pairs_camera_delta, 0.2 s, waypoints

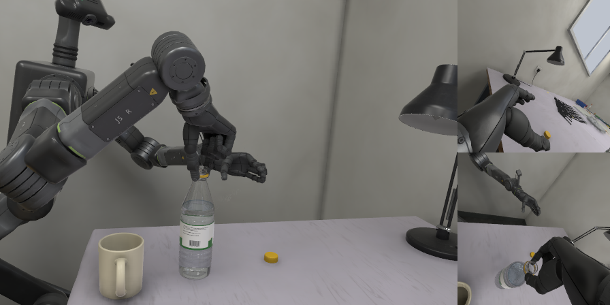R -50 35 705, -6 98 20, 50 -15 86, 11, tips 15 28 124, 16 62 125, 7 45 63, -10 43 56, -22 42 51. L 40 56 1032, 15 41 -90, -98 17 -9, 88, tips 15 5 124, 21 -96 127, 4 -99 126, -12 -99 122, -28 -99 105. Camera 407, 6 -98 -21

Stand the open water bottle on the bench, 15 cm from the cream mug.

R: position x=-1 y=+15 z=+4 grip=-11 thumb thumb_x=+3 thumb_y=+25 thumb_z=-9 index index_x=+4 index_y=-24 index_z=-10 middle middle_x=+0 middle_y=+0 middle_z=+0 ring ring_x=+0 ring_y=+0 ring_z=+0 little little_x=+0 little_y=+0 little_z=+0 | L: position x=+0 y=+0 z=+0 rotation rx=+0.2 ry=+0.0 rz=+0.3 grip=+1 index index_x=+0 index_y=-5 index_z=-2 middle middle_x=+0 middle_y=+0 middle_z=+0 ring ring_x=+0 ring_y=+1 ring_z=+0 little little_x=+1 little_y=-1 little_z=+0
